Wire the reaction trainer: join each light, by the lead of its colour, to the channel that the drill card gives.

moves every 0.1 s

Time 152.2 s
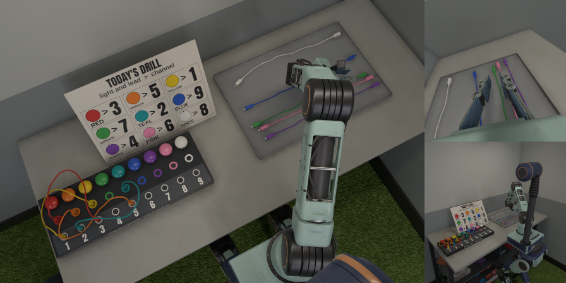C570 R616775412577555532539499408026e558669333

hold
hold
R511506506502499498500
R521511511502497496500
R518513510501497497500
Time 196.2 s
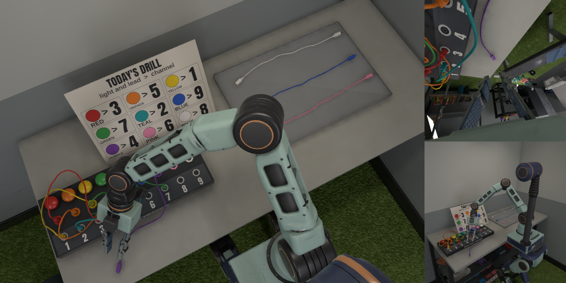C570 R431764263478580444593499462029e521659316

R500543499
R499533497500501501500
R499521497
R500511499
hold
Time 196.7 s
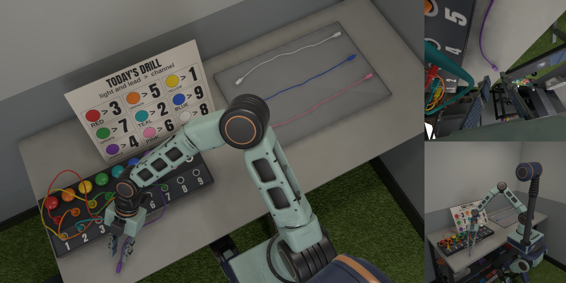C570 R431777262477580444592500461029e515668322

hold
hold
hold
R498506496500499500504
R495513492500497500500
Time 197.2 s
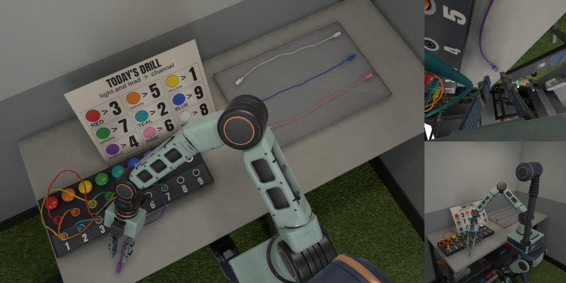C570 R430778261478580444593500463031e514668321

R493519488500496500500
R494522486500496500500
R496519490500497500500
R498515495
R499510498
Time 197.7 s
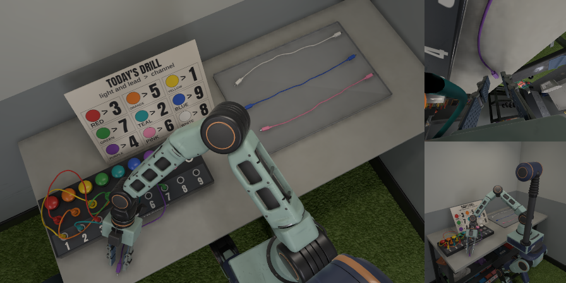C570 R428788256481580443595499468033e506676322

R499506499
hold
R500501500
R500500500500500500476
hold
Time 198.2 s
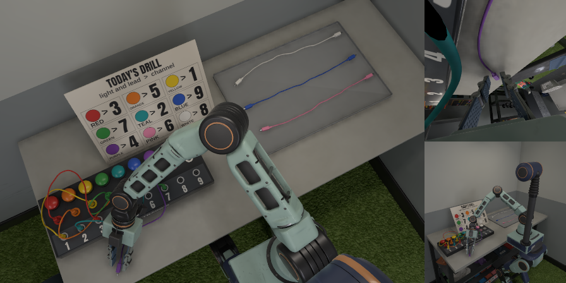C570 R428789256481580443595500467025e505677322

hold
hold
R500501500
R500504499
R500507500
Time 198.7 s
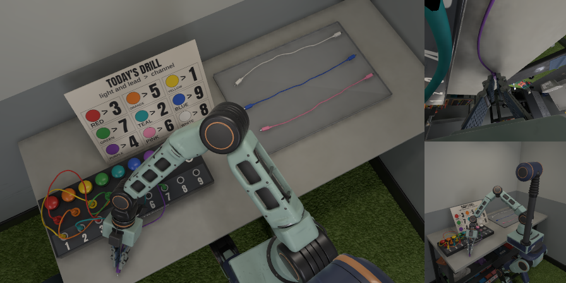C570 R428789256480579443595500467008e505677322

R500508500
R500510500
hold
R500510499501500499495
hold
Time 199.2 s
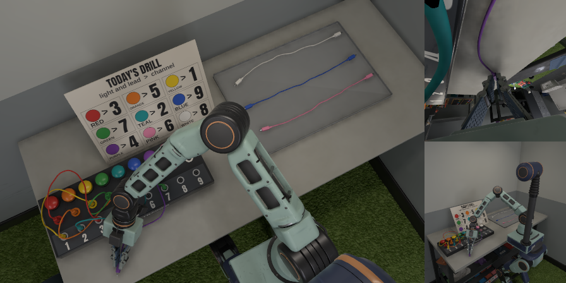C570 R428789256480579442595500467008e505678322

hold
hold
hold
hold
hold
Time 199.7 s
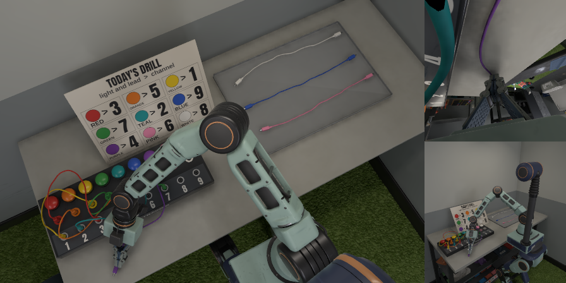C570 R428790257480580443595500467000e505678322

hold
hold
hold
R499501500500500500500
hold
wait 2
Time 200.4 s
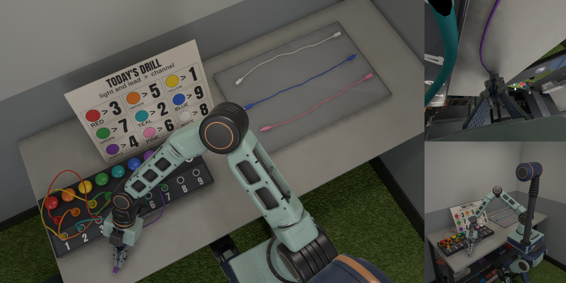C570 R428790257480580443595500467000e505678322

hold
R500496500
R500489501500501500530
R501479505500503500500
R502472509500505500500
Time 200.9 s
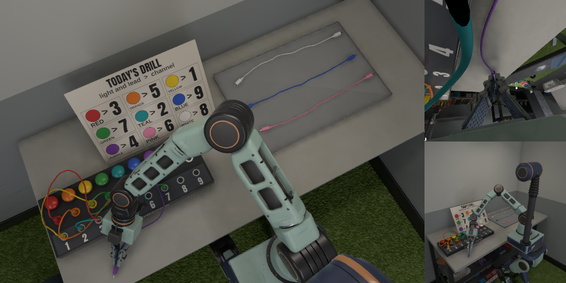C570 R428783258478580444593500464009e508674322

R503475509500505499500
R502482508500504499500
R501491504500503500500
R500497501
hold
